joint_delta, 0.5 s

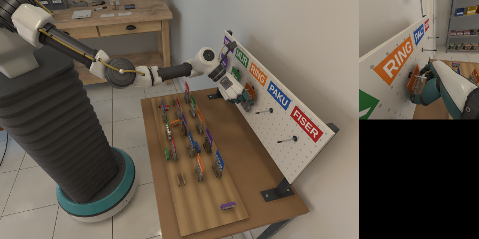R joints 28 46 49 -13 -63 133, 434 -790 231, 54 -45 -71, -64 -77 0, 39, tips 15 10 124, 15 83 125, 6 45 62, -10 43 56, -22 42 51. Torso joints 450. Base. Camera -199 -936 716, 56 42 -71, 60 -80 -1

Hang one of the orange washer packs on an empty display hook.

R500500499500501500513t499488500i500511500m500500502r500499502l500499501 B500500500
